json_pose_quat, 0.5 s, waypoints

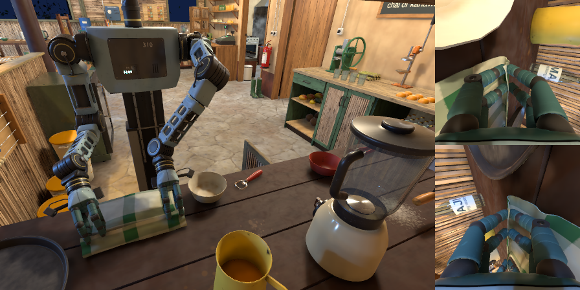R 568 -203 896, 82 24 -51, -53 0 -85, 0, tips 18 -4 132, 19 8 132, -19 7 128, -19 -4 131. L 566 10 897, 85 0 -53, 53 0 85, 0, tips 19 5 131, 19 -8 131, -19 -6 131, -19 7 133. Camera 1038 -49 1400, -80 33 -50, 37 93 2
{"right": {"position": [0.568, -0.203, 0.896], "rotation": [0.414, -0.656, 0.572, -0.268], "gripper": 0.000, "thumb": [0.018, -0.004, 0.132], "index": [0.019, 0.008, 0.132], "middle": [-0.019, 0.007, 0.128], "ring": [-0.019, -0.004, 0.131]}, "left": {"position": [0.566, 0.010, 0.897], "rotation": [0.344, 0.618, 0.619, 0.341], "gripper": 0.000, "thumb": [0.019, 0.005, 0.131], "index": [0.019, -0.008, 0.131], "middle": [-0.019, -0.006, 0.131], "ring": [-0.019, 0.007, 0.133]}}

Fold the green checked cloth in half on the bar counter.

{"right": {"position": [0.482, -0.203, 0.892], "rotation": [0.406, -0.651, 0.579, -0.275], "thumb": [0.019, 0.026, 0.110], "index": [0.019, -0.035, 0.095], "middle": [-0.019, -0.027, 0.102], "ring": [-0.019, 0.035, 0.096]}, "left": {"position": [0.483, 0.010, 0.893], "rotation": [0.344, 0.619, 0.619, 0.341], "gripper": 0.001, "thumb": [0.019, -0.026, 0.109], "index": [0.019, 0.035, 0.094], "middle": [-0.019, 0.036, 0.094], "ring": [-0.019, -0.038, 0.093]}}
